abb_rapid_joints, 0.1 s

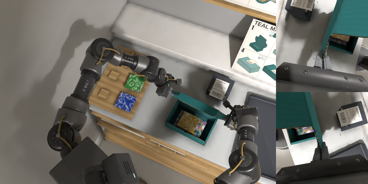R joints 90 7 -120 47 -47 31 -141, 697 -95 148, 7 37 -93, 97 20 15, 2. L joints 98 30 -124 92 -38 0 -98, 619 194 149, 26 -28 -92, -92 -36 -15, 2. Torso joints 872. Base. Camera 69 -204 1574, 27 33 -90, 70 -71 -5
T_ROB_R: MoveAbsJ [90.0,7.0,-119.5,46.7,-46.5,31.4,-140.6], vmax, fine, tool0;
T_ROB_R: g_MoveTo 2.3;
T_ROB_L: MoveAbsJ [97.6,30.4,-123.6,91.8,-38.0,-0.3,-98.2], vmax, fine, tool0;
T_ROB_L: g_MoveTo 2.3;
Set_torso [872.2];
Set_base [0.0,0.0,0.0];

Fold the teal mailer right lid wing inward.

T_ROB_R: MoveAbsJ [89.2,10.6,-114.6,52.9,-47.0,24.0,-133.6], vmax, fine, tool0;
T_ROB_R: g_MoveTo 0.0;
T_ROB_L: MoveAbsJ [96.6,31.2,-122.0,95.2,-39.1,-6.2,-89.1], vmax, fine, tool0;
T_ROB_L: g_MoveTo 0.0;
